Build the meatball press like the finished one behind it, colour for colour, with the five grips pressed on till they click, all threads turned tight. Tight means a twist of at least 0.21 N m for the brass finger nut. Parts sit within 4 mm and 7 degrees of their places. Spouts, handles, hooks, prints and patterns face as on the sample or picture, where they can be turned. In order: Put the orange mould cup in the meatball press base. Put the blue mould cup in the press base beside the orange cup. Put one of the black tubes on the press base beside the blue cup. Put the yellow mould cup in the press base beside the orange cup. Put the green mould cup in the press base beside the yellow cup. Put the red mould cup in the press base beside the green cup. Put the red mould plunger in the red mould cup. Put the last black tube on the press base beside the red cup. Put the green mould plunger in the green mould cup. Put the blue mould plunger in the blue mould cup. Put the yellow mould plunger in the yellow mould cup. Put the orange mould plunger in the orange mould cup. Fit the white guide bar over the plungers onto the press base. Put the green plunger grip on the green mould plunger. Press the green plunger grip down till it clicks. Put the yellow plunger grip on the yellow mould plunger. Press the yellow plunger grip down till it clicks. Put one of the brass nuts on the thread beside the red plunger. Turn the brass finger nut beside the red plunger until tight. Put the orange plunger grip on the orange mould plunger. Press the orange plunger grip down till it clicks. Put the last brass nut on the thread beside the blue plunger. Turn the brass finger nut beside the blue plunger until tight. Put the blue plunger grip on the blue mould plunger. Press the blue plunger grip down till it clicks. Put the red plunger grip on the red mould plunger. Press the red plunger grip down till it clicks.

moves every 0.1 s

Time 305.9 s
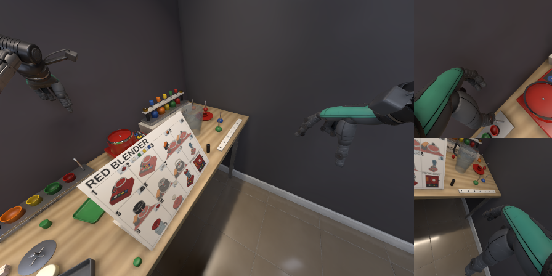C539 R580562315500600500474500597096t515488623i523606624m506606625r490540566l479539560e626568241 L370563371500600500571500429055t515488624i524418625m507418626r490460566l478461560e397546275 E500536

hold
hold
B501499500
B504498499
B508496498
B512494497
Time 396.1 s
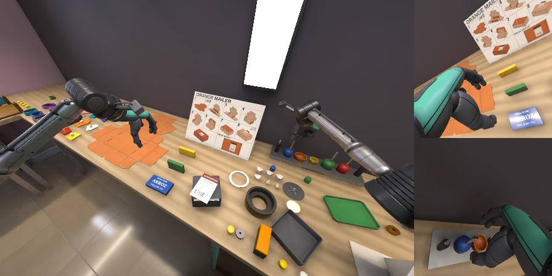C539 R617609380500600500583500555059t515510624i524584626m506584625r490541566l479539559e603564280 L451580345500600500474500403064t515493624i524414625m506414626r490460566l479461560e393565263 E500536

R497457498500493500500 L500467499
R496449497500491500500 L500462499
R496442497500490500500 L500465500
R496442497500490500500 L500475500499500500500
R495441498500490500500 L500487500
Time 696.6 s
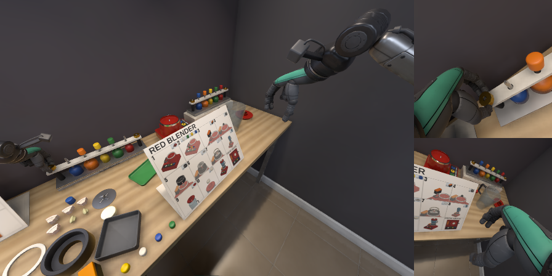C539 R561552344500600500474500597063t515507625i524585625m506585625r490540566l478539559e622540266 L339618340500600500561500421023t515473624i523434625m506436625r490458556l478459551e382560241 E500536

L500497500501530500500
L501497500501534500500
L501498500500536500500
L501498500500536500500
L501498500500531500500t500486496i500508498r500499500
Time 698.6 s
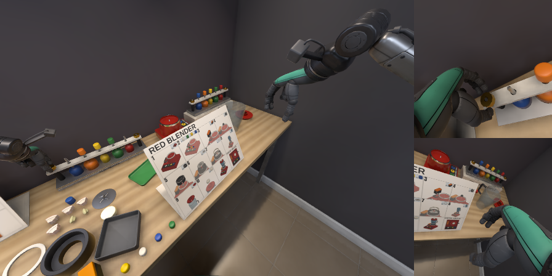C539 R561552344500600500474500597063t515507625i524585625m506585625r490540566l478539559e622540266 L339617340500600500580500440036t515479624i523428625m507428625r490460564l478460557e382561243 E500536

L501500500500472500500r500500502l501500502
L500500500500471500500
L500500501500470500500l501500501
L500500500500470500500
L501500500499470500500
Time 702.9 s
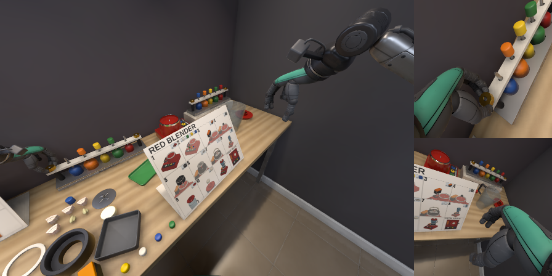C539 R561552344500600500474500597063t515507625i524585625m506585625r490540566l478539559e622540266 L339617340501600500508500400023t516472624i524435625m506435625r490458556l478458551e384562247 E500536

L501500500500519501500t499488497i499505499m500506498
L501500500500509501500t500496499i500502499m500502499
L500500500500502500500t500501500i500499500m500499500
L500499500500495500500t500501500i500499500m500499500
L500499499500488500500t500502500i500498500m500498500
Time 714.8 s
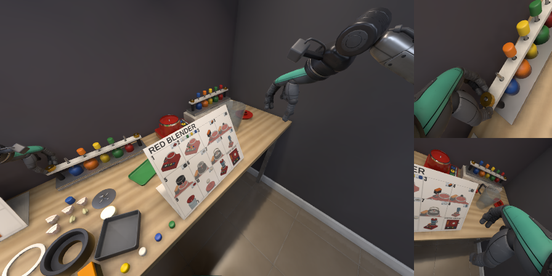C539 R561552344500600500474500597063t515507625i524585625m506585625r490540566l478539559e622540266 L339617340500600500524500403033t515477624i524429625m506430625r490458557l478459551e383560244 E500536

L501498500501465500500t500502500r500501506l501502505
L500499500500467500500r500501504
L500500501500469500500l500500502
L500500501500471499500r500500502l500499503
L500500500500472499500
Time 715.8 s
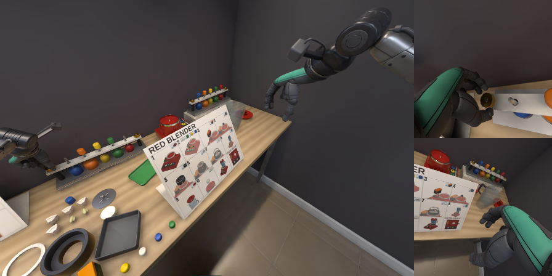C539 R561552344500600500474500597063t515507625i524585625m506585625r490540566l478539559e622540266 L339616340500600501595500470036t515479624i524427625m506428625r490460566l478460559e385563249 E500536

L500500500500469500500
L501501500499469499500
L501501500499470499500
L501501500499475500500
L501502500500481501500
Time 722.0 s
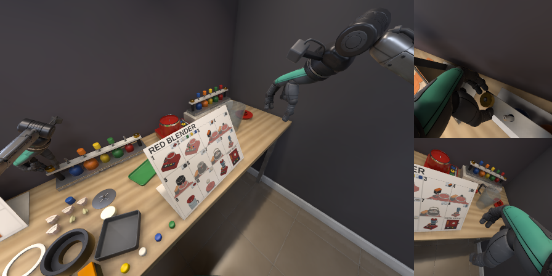C539 R561552344500600500474500597063t515507625i524585625m506585625r490540566l478539559e622540266 L339617340500600500599500516036t515479624i524428625m506428625r490460566l479461560e393566263 E500536

L501502500499489500500
hold
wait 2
Lt500497500i500502500m500502500
Lt500495500i500505500m500504500
Lm500504500
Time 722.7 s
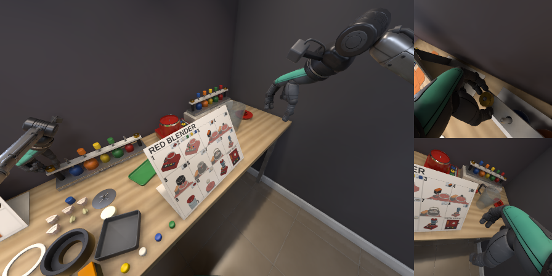C539 R561552344500600500474500597063t515507625i524585625m506585625r490540566l478539559e622540266 L339618340500600500597500525032t515476624i524430625m506429625r490460566l479461560e396565267 E500536

Lt500496500i500505500m500504500
Lt500496500i500504500m500504500
Lt500498500i499501500m500501500
L500499500t500492498i499504499m500503499r500500498l500500498
Lt501485496i499507498m500505498r500500497l501500497
L500499500500501500500t501484495i499508497m500506497r500500497
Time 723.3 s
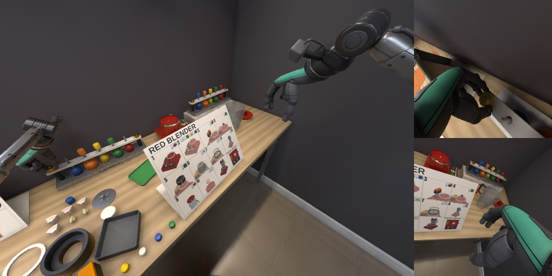C539 R561552344500600500474500597063t515507625i524585625m506585625r490540566l478539559e622540266 L339618340500600500597500525024t515472624i524433625m506434625r490460564l479461558e396565267 E500536

L499499499501507500500t501489497i499507498m500505498r500500497l501499497
L499498499501514501500r500500497
L498498499501522501500r500500497l501499498e482499473
L499498500500527500500t501487497i499508499m500505499r500499497l500500498
L499498500500531500500t501484496i499508498l500500498
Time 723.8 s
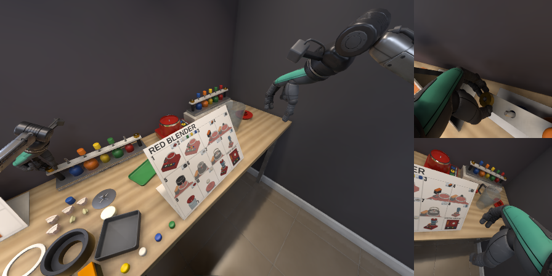C539 R561552344500600500474500597063t515507625i524585625m506585625r490540566l478539559e622540266 L339618340500600500600500504023t515473624i524434625m506435624r490460560l479460554e390565258 E500536

L499498500500532500500t501482495i499509498m500506498r500499497l500500498
L499498500501531500500l500499498
L499498500501530500500r500499498
L499498500501530501500l500499499
L499498500500529501500
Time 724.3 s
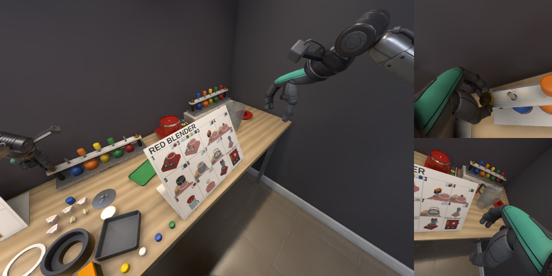C539 R561553344500600500474500597063t515507625i524585625m506585625r490540566l478539559e622540266 L339618340500600500586500449023t515472624i524435626m506435625r490458556l478459551e383561245 E500536

L499498500500528500500r499499499
L499498500501528500500
L499498500501528500500
L500498500501529500500
L500499500500532500500
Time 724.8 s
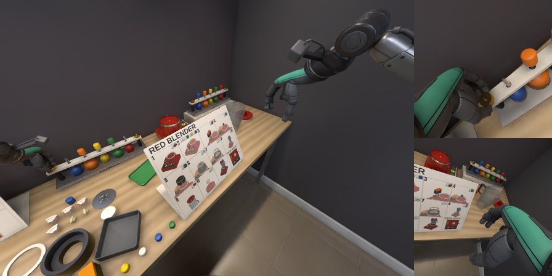C539 R561552344500600500474500597063t515507625i524585625m506585625r490540566l478539559e622540266 L339618340500600500552500414023t515472624i524434626m506435625r490457556l478459551e381558241 E500536

L500499500500535500500t501486496i498508497m499504498l500499500
L499499500500535500500t501488497i498507498m500504499
L500499500500534500500t501486496
L500499500501527501500t500484495i499509497m500505498
L501500500501519501500t500487497i499507498m500504499
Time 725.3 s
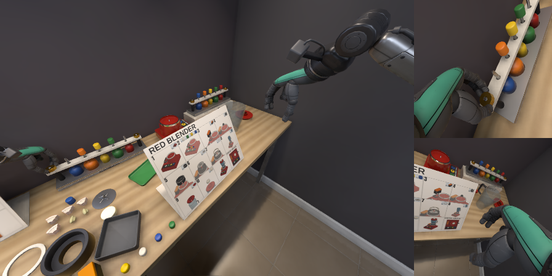C539 R561552344500600500474500597063t515507625i524585625m506585625r490540566l478539559e622540266 L339618340500600500499500400023t516472624i524434625m506435625r489457556l478458551e385562249 E500536

Lt500496499i500502499m500501499
L501499500499502500500t500501500i500499500m500499500
L500499500499495500500t500501500i500499500m500499500
L500499499500489500500t500502500i500498500m500498500
L499498499500479500500t500502500i500497500m500497500e490493476
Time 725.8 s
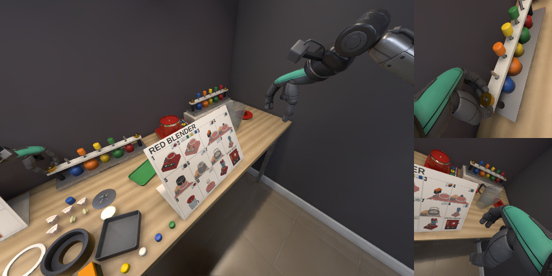C539 R561553344500600500474500597063t515507625i524585625m506585625r490540566l478539559e622540266 L339618340500600500498500400027t516475624i524432625m506434625r489457556l478458551e385562249 E500536

L500497499500470500500t500505500i500495500m500495500r500501501l500501501
L501498500500465499500t500504500m500495500r500501502l501502504
L502499500500465499500t499502500r500502506
L501499501500467499500r500501504l501502505
L500499501500469500500l500500503
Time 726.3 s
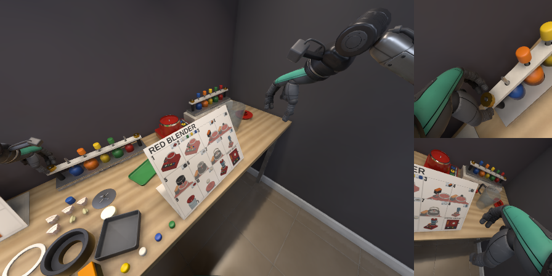C539 R561552344500600500474500597063t515507625i524585625m506585625r490540566l478539559e622540266 L339617340500600500550500414036t515479624i524427625m506428625r490459561l478460555e380556241 E500536

L499499501500471500500r501502503l500500503
L500500500500472500500
L500500500500472500500r500501503
L500500500500472500500r500499503l501501502
L500500500500471500500
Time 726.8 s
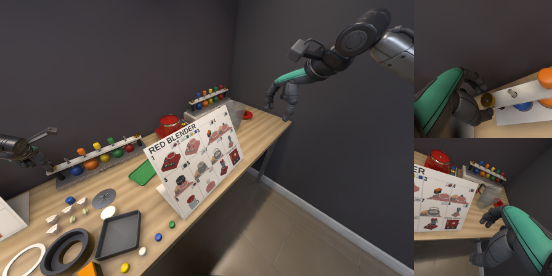C539 R561552344500600500474500597063t515507625i524585625m506585625r490540566l478539559e622540266 L339617340500600500585500447036t515479624i524427625m506427625r490461565l478461559e383560245 E500536

L501500500500471500500r500499501
L501500500500470499500
L501500500500469499500
L500501500500469500500
L500501500499470500500
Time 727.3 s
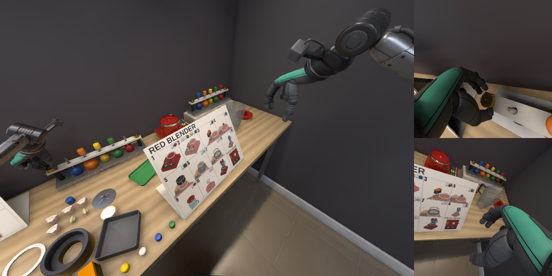C539 R561552344500600500474500597063t515507625i524585625m506585625r490540566l478539559e622540266 L339617340500600501600500497036t515479624i524427625m506427625r490460566l479461560e389565257 E500536

L501502500499475500500
L501502500499481500500
L501501500500489500500
L500500499
hold
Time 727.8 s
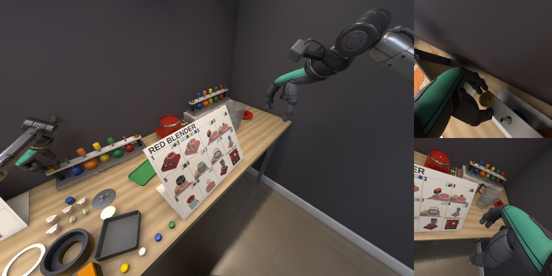C539 R561552344500600500474500597063t515507625i524585625m506585625r490540566l478539559e622540266 L339617340500600500597500525036t515479624i524427625m506427625r490460566l479461560e395565266 E500536

hold
hold
Lt500495500i500505500m500504500
hold
Lt500495500i500505500m500504500
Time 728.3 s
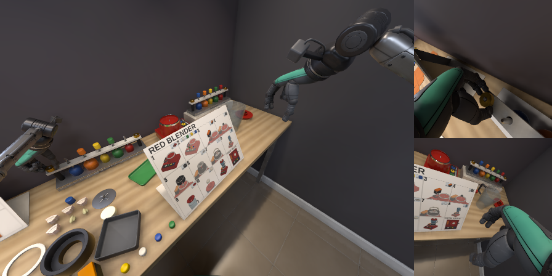C539 R561552344500600500474500597063t515507625i524585625m506585625r490540566l478539559e622540266 L339618340500600500597500525029t515475625i524432625m506431625r490460566l479461560e395565266 E500536

Lt500501500i500505500m500504500
Lt500501500m500504500
Lt500494499i499502500m500501500l500500499
Lt501488498i499503499m500502499r500500497l500500497
Lt501491498i499502499m500500499l501500497
L500499500500503500500i500503499m500501499r500500497
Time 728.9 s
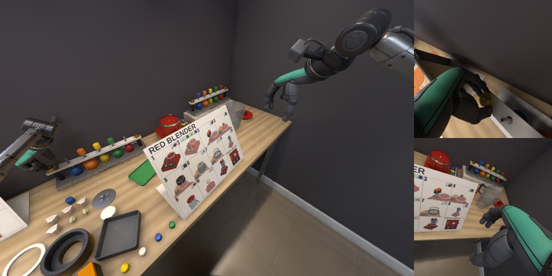C539 R561552344500600500474500597063t515507625i524585625m506585625r490540566l478539559e622540266 L339618340500600500597500525025t515474624i524434625m506434625r490460564l479461557e395565266 E500536

L499499500500509500500t501491498i499505499m500502499r500500497l501499497
L498499500500518500500t501490498i499506498m500504499r500500497
L499499500500526501500t501488497i499506498r500500497l500500498e481498471
L499498500500530501500t501485496i500506498m500504499r500500497l500500498
L499498499500532500500t501483495i500507498l500500498
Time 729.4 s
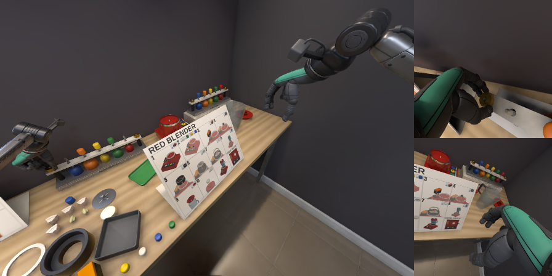C539 R561552344500600500474500597063t515507625i524585625m506585625r490540566l478539559e622540266 L339617340499600500600501499024t515474624i523435625m506435624r491460560l479461554e389565256 E500536

L499498500501532500500r500499498l500499498
L499498500501531500500i499507498
L499498500501530500500r499499499l500499499
L499498500500529500500t500485496m500504498r499499499l500499499
L499498500501529500500
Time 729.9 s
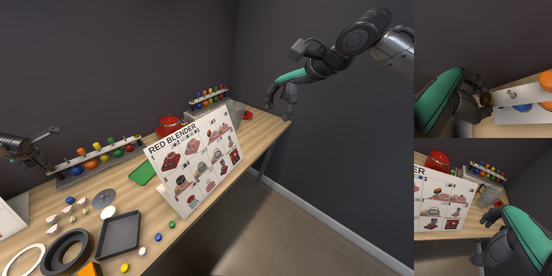C539 R561552344500600500474500597063t515507625i524585625m506585625r490540566l478539559e622540266 L339618340500600500583500445023t516473624i524435625m506435624r490459557l479459552e382560244 E500536

L499498501501528500500
L499498500501528500500r500498499
L499498500500529500500
L499498500500531500500t500483496i499509498m500505499
L500499501501534500500
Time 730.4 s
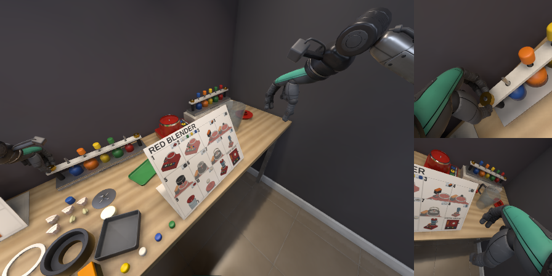C539 R561552344500600500474500597063t515507625i524585625m506585625r490540566l478539559e622540266 L339618340500600499547499412023t515472624i524434625m506435624r490457556l478459551e381557241 E500536

L500499501501535500500
L500500500501535500500
L500500500500531500500
L500500501500523500500t500485496
L501500501500514501500t500493498i499505499m500503499
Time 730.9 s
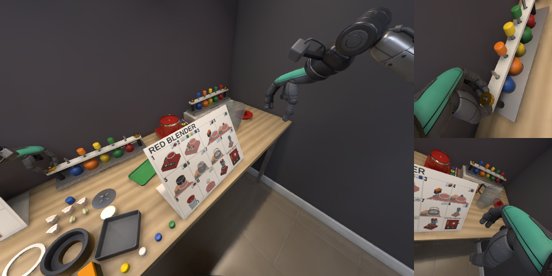C539 R561552344500600500474500597063t515507625i524585625m506585625r490540566l478539559e622540266 L339617340500600500499500400022t515472624i525434626m506435625r490457556l478459551e385561250 E500536

Lt500499500i500499500m500499500
L500500500500498500500t500501500
L500499500500492500500t500501500i500498500m500498500
L500499499500483500500t500501500i500498500m500498500
L500498499500474500500t500502500i500497500m500497500
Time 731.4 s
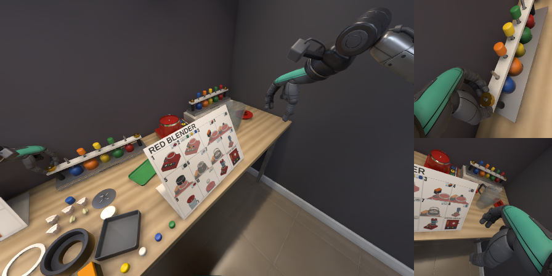C539 R561552344500600500474500597063t515507625i524585625m506585625r490540566l478539559e622540266 L339617340500600500502500400028t514475625i524432626m507433625r490457556l478459551e384561247 E500536

L500498500500468500500t501505500i500495500m500495501r500501504l500500502
L501498500500465500500t501504500l500501503e492484483
L501499500500466499500i499497500m500497500r500503504l501502506
L500499500501468499500r500501505
L500500501500470499500r500501505l500500503
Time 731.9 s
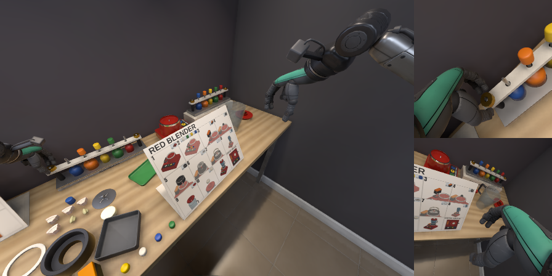C539 R561552344500600500474500597063t515507625i524585625m506585625r490540566l478539559e622540266 L339617340500600500550500413037t515479625i524427626m507428625r490460561l479460556e380556241 E500536

L500499501500471500500r500500504l500500502
L500499501500472500500l500500502
L500500500500472500500
L500500500500472500500r500500501
L500500500500471500500
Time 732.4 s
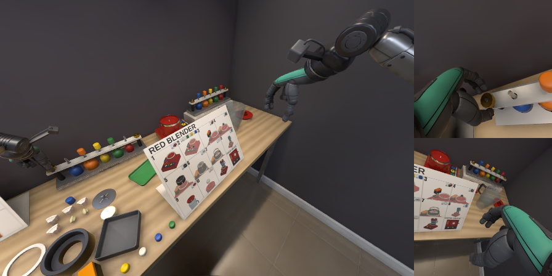C539 R561552344500600500474500597063t515507625i524585625m506585625r490540566l478539559e622540266 L339617340500600500587500451037t515479625i524427626m507428625r490460566l478461559e383560246 E500536

L500500500500471500500
L501500500500470500500
L501500500500469500500
L501501500499468499500
L501502500499471499500
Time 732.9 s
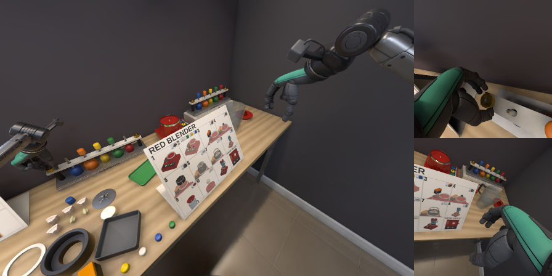C539 R561552344500600500474500597063t515507625i524585625m506585625r490540566l478539559e622540266 L339617340500600501600500502037t515479625i524427626m507428625r490460566l478461559e390565259 E500536

L501502500499477500500
L500502500500485501500
hold
L500500499
hold
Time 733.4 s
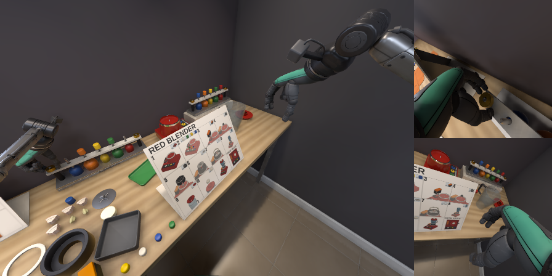C539 R561552344500600500474500597063t515507625i524585625m506585625r490540566l478539559e622540266 L339618340499600500597500525037t515479625i524427626m507428625r490460566l478461559e395565266 E500536

hold
Lt500496500i500504500m500502500
Lt500494500i500506500m500505500
Lt500494500i500506500
Lt500495500i500505500m500505501
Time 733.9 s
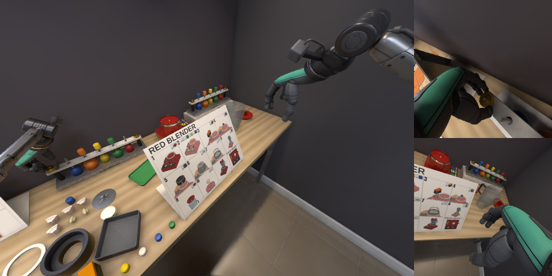C539 R561552344500600500474500597063t515507625i524585625m506585625r490540566l478539559e622540266 L339618340499600500597501525028t515475625i524432626m507432625r490460566l478461559e395565266 E500536

Lt500498499i500501499m499500500
Lt500492498i500503499m500502499r500500499l500500499
Lt501487496i499506498m500504497r500500497l501500497
Lt501485496i499507499m500505498
L500499500500501500500t501485496i499507498m500506498r500500497l501499497
L499499500500506499500t501485496i499507498r500500497
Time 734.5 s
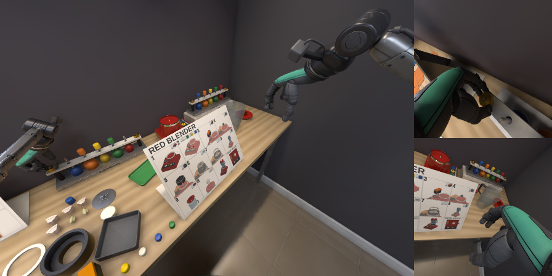C539 R561552344500600500474500597063t515507625i524585625m506585625r490540566l478539559e622540266 L339618340499600500597501525023t515472624i524435625m506434624r490460563l479460556e395565266 E500536

L499498499500513499500t501484496i499508498r500500497l500500498
L499498499500522500500i499507498r500500497l500500498e482498475
L499498499500528500500t501483495m500506498r500500497l500500498
L499498499500531500500i499507498l500499498
L499498499500532500500r500499498l500499498
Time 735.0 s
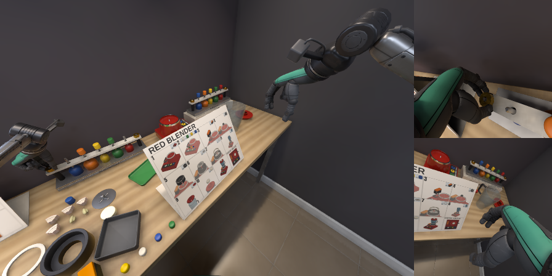C539 R561552344500600500474500597063t515507625i524585625m506585625r490540566l478539559e622540266 L339618340500600500599500488022t516472624i524435625m507434624r490460559l479460553e388564255 E500536

L499498499501532500500
L499498500501531500500
L499498500501530500500r499499499l500499499
L499498500501529500500
L499498500501528500500
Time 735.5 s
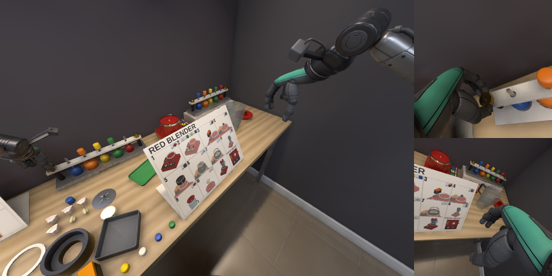C539 R561552344500600500474500597063t515507625i524585625m506585625r490540566l478539559e622540266 L339618340500600500580499440022t517472624i524435625m507435624r490459557l478458551e382559244 E500536

L499498500500528501500t499483495r500499499
L499498500500528500500
L499498500501529500500
L499498500501532500500
L499499500501535500500
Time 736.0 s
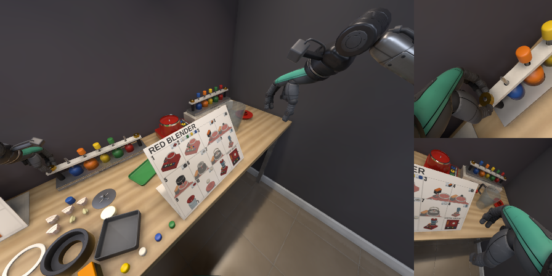C539 R561552344500600500474500597063t515507625i524585625m506585625r490540566l478539559e622540266 L339618340500600499542499409022t517472624i524435625m507434624r490458556l478458551e381557241 E500536

L499499500501536500500
L499499500501534500500
L500499500501527500500
L500499500501519500500t498488497i499506499m499504499r500499500
Lt499496499i500502499m500501499r500499500
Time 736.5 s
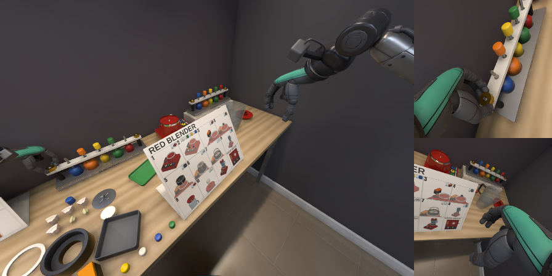C539 R561552344500600500474500597063t515507625i524585625m506585625r490540566l478539559e622540266 L339618340500600500494500400022t518472624i524434625m506434625r490458556l478458551e385561250 E500536

L500499500500502500500t499501500i500500499m500499500r500501500
L500499500500495500500t499501500i500499500m501498500r500501500
L500498500500489500500t499502500i500498500m500498500
L499498500499479500500t499502500i500498500m500497500
L500498500500471500500t499505500i500495500m500496500r500500501l500501501
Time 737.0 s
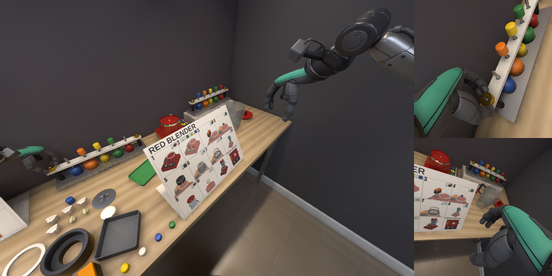C539 R561552344500600500474500597063t515507625i524585625m506585625r490540566l478539559e622540266 L339617340500600500502500400027t518475624i524432625m506432625r490458556l478458551e383561247 E500536

L501499500500466500500t498504500r500502503l500500503e490484479
L502499500500465500500m500498501r500501506l500501504
L500498500500467499500t498501500m500499501l501502506
L501500500500469499500m500499500r500500503
L500499501501471500500r500500502l500500502
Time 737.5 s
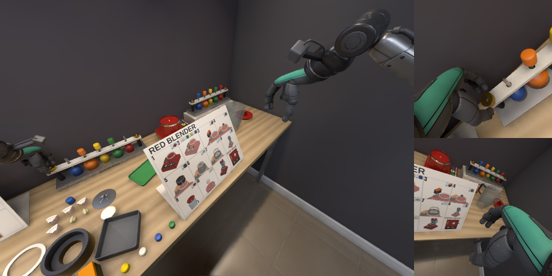C539 R561553344500600500474500597063t515507625i524585625m506585625r490540566l478539559e622540266 L339617340500600500559500419036t515479625i524428625m507428625r490459562l479460557e380556241 E500536

L500500501500472500500r500500502l500500502
L500499500500472500500r500500502
L500500500500472499500r500500502
L500500500500472500500r500500502l501501501
L500500500500471500500
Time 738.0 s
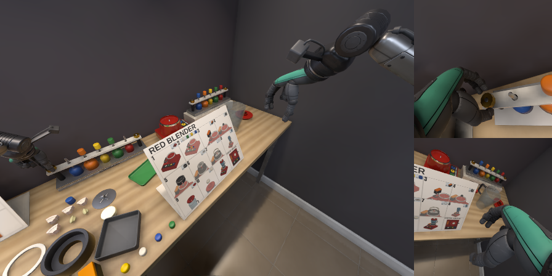C539 R561552344500600500474500597063t515507625i524585625m506585625r490540566l478539559e622540266 L339617340500600500587500451036t515479625i524428625m507428625r490460565l478460559e383560247 E500536

L501500500499469500500
L501500500499469500500
L501501500500468500500
L500501500500469500500
L501502500499474500500
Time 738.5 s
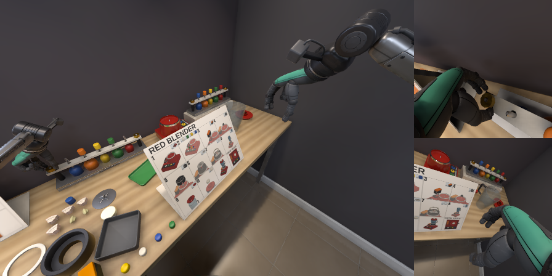C539 R561552344500600500474500597063t515507625i524585625m506585625r490540566l478539559e622540266 L339617340500600501600500508036t515479625i524428625m507428625r490460566l479461560e391565260 E500536

L501502500499481500500
L500501500500490500500
L500500499500496500500
hold
hold
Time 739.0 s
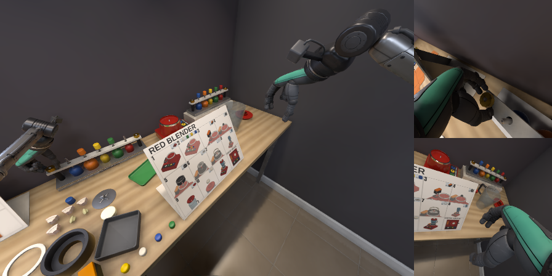C539 R561552344500600500474500597063t515507625i524585625m506585625r490540566l478539559e622540266 L339618340500600500597500526036t515479625i524428625m507428625r490460566l479461560e395565267 E500536

L500500500
Lt500494500i500504500m500504500
hold
Lt500495500i500504500m500504500
Lt500496500i500504500m500504500
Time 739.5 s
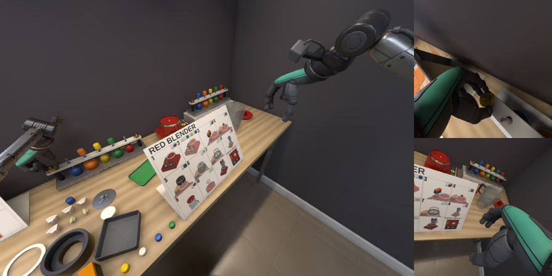C539 R561553344500600500474500597063t515507625i524585625m506585625r490540566l478539559e622540266 L339618340500600500597500525026t515474625i524432625m507432625r490460566l479461560e395565267 E500536

Lt500499499i499500500m500499500
Lt500493498i499502499m500502499r500500499l500500499
Lt501487496i499505498m499505498r500500497l500500497
Lt501483495i499507498m499507498
L499499500500504500500r500500497l501500497
L499499500500510500500i499507499r500500497l501499497
L499499499500518500500r500500497
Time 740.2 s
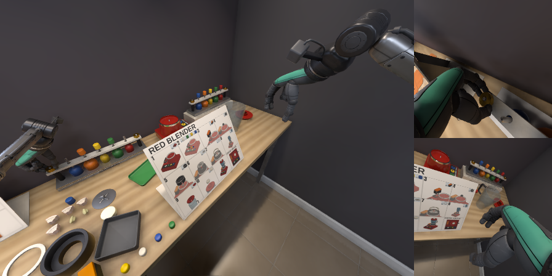C539 R561553344500600500474500597063t515507625i524585625m506585625r490540566l478539559e622540266 L339618340500600500598500520023t515472624i523434625m505434624r490460562l479461556e394565265 E500536

L499498499501525500500r500500497l500500498
L498498499501530500500r500500497l500500498e479494466
L498498499500532500500
L499498499500533500500t497485496r500499498l500499498
L499498499501532500500t494485496
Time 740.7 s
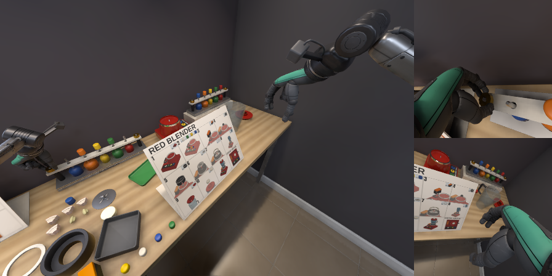C539 R561553344500600500474500597063t515507625i524585625m506585625r490540566l478539559e622540266 L339618340500600499596500472021t520471624i523435625m505435624r491460558l479460553e386563251 E500536

L498498499501530500500
L498498499501529500500t493486495i500505498r499499499l500499499
L498498499500529501500
L498498498500529501500t491486495r499499499l500499499
L497498498500528500500
